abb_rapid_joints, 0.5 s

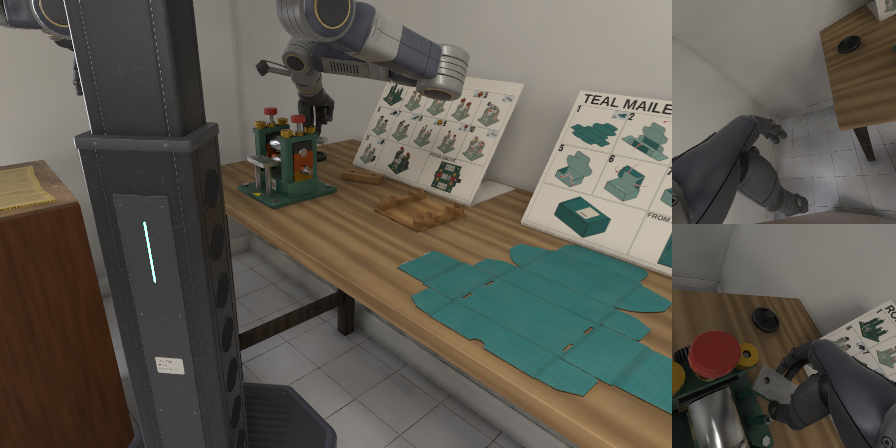R joints 52 66 -102 125 27 -89 82, 412 -145 129, 0 1 -100, 99 -14 0, 35, tips 15 22 124, 24 72 125, 6 72 126, -10 43 56, -22 41 51. L joints 106 93 -85 115 103 -57 -14, 372 376 243, 0 0 -100, -94 34 0, 84, tips 15 3 124, 24 -96 126, 7 -96 125, -10 -40 66, -22 -40 59. Torso joints 581. Base. Camera -750 -331 411, 91 10 -41, 11 -99 0
T_ROB_R: MoveAbsJ [51.7,66.2,-102.1,125.2,26.9,-88.9,82.3], vmax, fine, tool0;
T_ROB_R: g_MoveTo 35.0;
T_ROB_R: Set_thumb [14.6,21.6,124.2];
T_ROB_R: Set_index [24.1,71.6,125.4];
T_ROB_R: Set_middle [6.5,71.7,125.6];
T_ROB_R: Set_ring [-10.2,42.8,56.2];
T_ROB_R: Set_little [-21.8,41.5,51.3];
T_ROB_L: MoveAbsJ [106.4,93.5,-85.3,114.6,103.3,-56.8,-13.9], vmax, fine, tool0;
T_ROB_L: g_MoveTo 83.8;
T_ROB_L: Set_thumb [15.3,2.6,124.4];
T_ROB_L: Set_index [23.8,-96.2,125.6];
T_ROB_L: Set_middle [6.5,-96.3,125.1];
T_ROB_L: Set_ring [-10.2,-40.1,66.1];
T_ROB_L: Set_little [-21.6,-39.5,59.1];
Set_torso [580.9];
Set_base [0.0,0.0,0.0];

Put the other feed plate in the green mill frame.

T_ROB_R: MoveAbsJ [32.7,64.6,-99.0,117.9,31.7,-115.6,119.4], vmax, fine, tool0;
T_ROB_R: g_MoveTo 20.4;
T_ROB_R: Set_thumb [15.4,38.3,120.4];
T_ROB_R: Set_index [23.3,64.4,124.1];
T_ROB_R: Set_middle [5.9,63.2,123.0];
T_ROB_R: Set_ring [-10.6,42.4,55.7];
T_ROB_R: Set_little [-21.0,40.6,52.0];
T_ROB_L: MoveAbsJ [106.4,93.4,-85.5,114.6,103.2,-56.7,-13.9], vmax, fine, tool0;
T_ROB_L: g_MoveTo 83.3;
T_ROB_L: Set_thumb [15.4,3.2,124.4];
T_ROB_L: Set_index [23.7,-95.9,125.6];
T_ROB_L: Set_middle [6.5,-96.5,125.1];
T_ROB_L: Set_ring [-10.2,-40.1,65.9];
T_ROB_L: Set_little [-21.0,-39.7,58.6];
Set_torso [582.0];
Set_base [0.1,-0.1,0.0];
